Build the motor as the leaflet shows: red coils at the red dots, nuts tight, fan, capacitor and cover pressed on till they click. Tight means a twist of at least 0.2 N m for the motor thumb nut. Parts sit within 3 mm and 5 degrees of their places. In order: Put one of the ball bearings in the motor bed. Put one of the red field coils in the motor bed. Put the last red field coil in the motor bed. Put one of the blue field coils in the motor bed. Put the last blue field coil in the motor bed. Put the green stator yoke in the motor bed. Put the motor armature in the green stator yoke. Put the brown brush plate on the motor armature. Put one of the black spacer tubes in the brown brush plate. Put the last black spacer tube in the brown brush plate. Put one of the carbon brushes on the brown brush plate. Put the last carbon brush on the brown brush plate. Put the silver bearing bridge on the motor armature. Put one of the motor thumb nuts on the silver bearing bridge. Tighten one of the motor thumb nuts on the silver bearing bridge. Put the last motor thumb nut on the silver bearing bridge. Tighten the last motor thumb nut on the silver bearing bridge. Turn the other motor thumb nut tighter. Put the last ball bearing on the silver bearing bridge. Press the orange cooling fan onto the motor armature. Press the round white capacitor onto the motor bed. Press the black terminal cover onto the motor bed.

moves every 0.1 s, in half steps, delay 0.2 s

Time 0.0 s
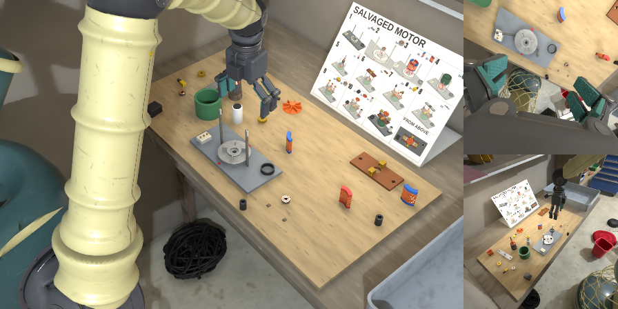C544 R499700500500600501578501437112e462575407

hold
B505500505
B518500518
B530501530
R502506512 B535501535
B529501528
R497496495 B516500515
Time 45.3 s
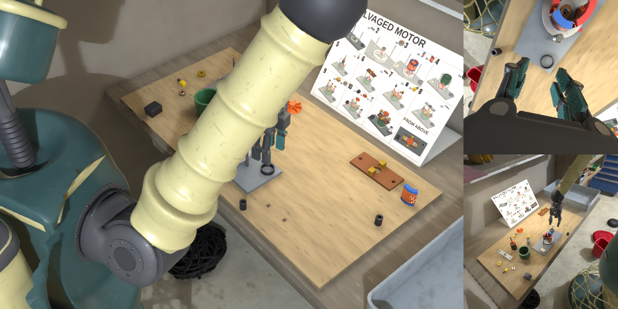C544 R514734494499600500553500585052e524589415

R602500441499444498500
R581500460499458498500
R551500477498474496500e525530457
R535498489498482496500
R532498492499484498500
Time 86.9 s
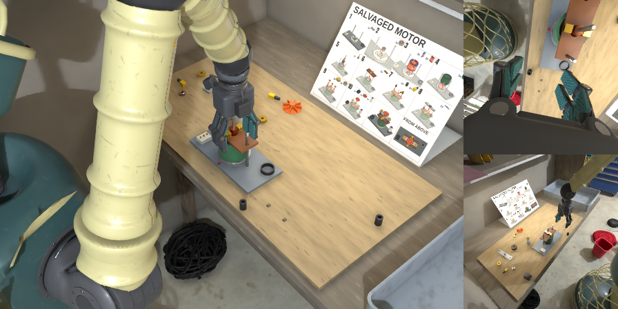C544 R491716489500600500584500554072e470573408

R499502498500498500464 B500500500
R498514489500488500500
R499532477500476500500
R499556460500460500500
R499572448500444500500
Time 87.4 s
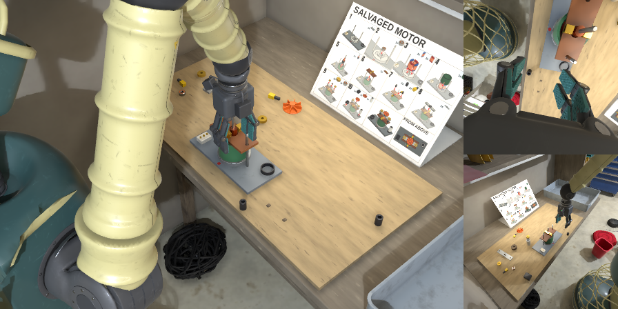C544 R491717489500600500583500555066e471573408

R498580443500438500500
R498578446500442500500
R496564462500458500500
R497544481500478500500
R499522491500492500500
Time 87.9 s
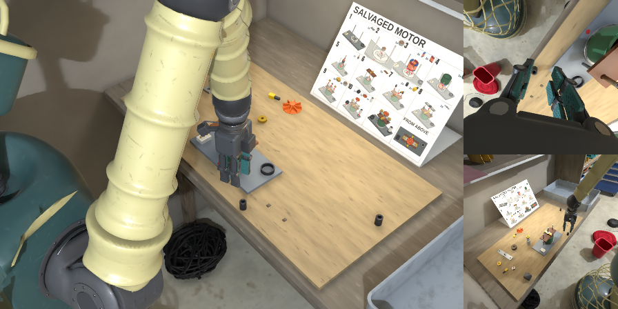C544 R491737475500600500546500589036e485578411

hold
hold
hold
R512516497
R523532492
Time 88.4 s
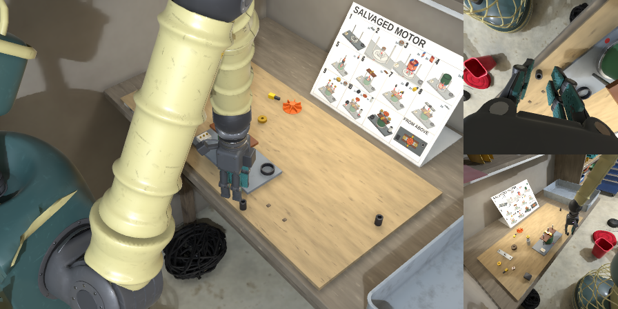C544 R490743472500600500537500593036e488580414

R523540492
R514540496500498500500
R505538497
R502534499
R500520500
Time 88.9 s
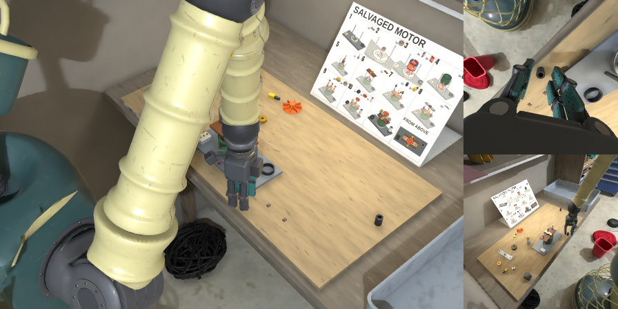C544 R495751471500600500536500593036e491584420

hold
hold
hold
hold
R500500500500500500464
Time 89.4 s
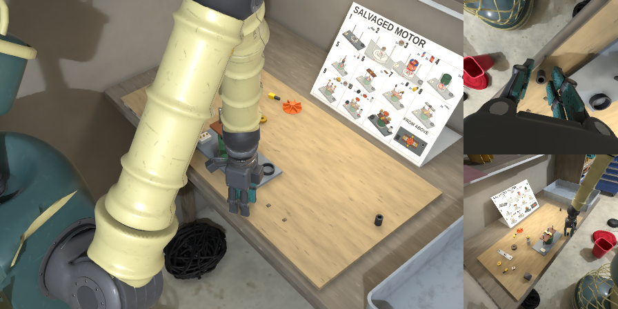C544 R495755471500600500536500593036e492587425

hold
hold
hold
hold
hold
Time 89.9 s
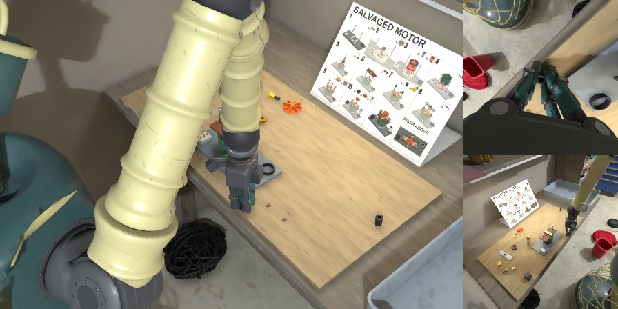C544 R495755471500600500536500593013e492587425

hold
hold
R494482506500502500500
R487464513
R466452532500506500500
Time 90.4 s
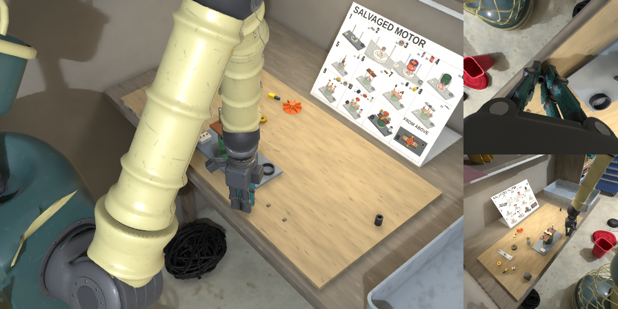C544 R495755471500600500536500593012e492587425

R446450556500508500500
R434450571500510500500
R433448576500512500500
R440446579501512502500
R449444585501512502500e465494512
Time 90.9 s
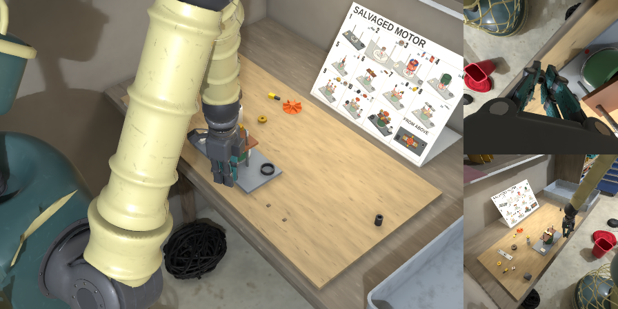C544 R483742484501600500543500590012e483582422

R463444592501512502500e471500517
R476444598501512502500e480504523
R490446600501510502500e489510527
R502448600500510500500e494514531
R507450597500510500500e495516532
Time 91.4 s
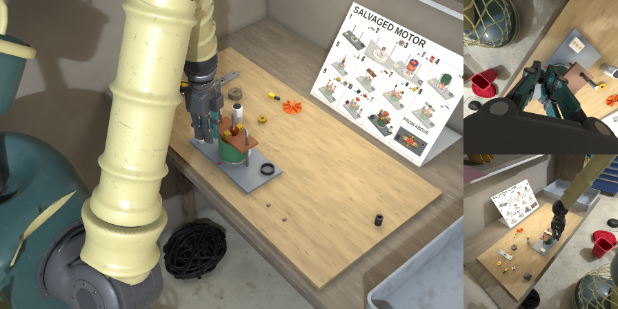C544 R472727508500600500552500585012e473580426

R508456591502510499500
R507474568502508499500
R503496541
R502504518
hold
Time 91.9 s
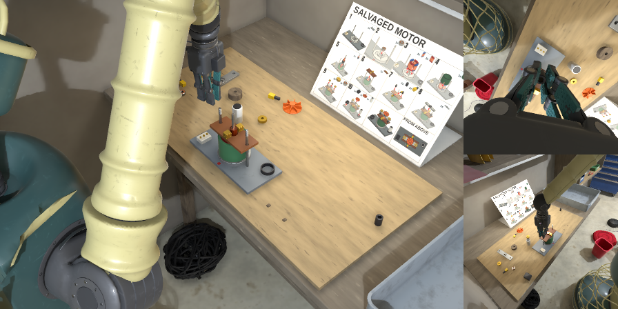C544 R474716530500600500559500581012e471584435

hold
R499500498500502500500
hold
hold
R512500489
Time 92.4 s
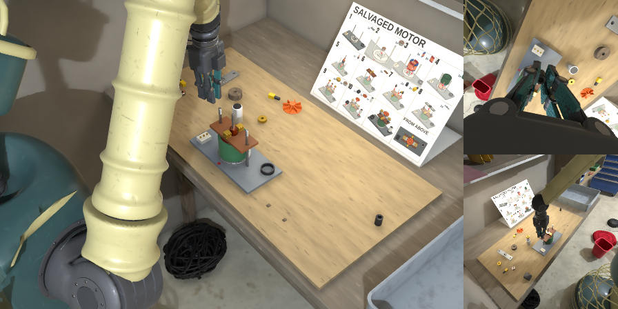C544 R474717531500600500560500580012e471585437

R524502482
R529502478
R525504481
R514506488500498500500
R504510495
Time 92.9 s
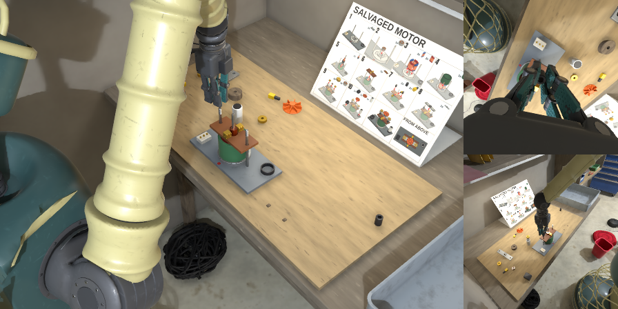C544 R479717528500600500560500580012e474585435

R502512499
R500512500
R499510498
R499510498
R500516500
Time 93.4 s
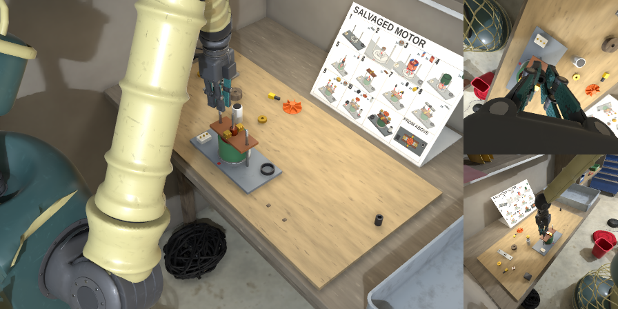C544 R480720527500600500559500581012e476585435

R500522500
R500524500
R500520500
R500512500
hold
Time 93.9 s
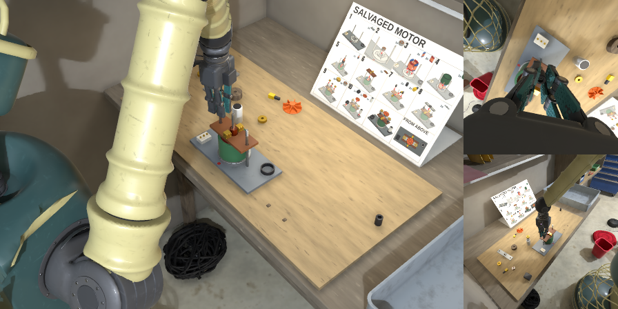C544 R481725527500600500559500581012e476587437

hold
hold
R498510501
R498520501
R500526500
R499524498
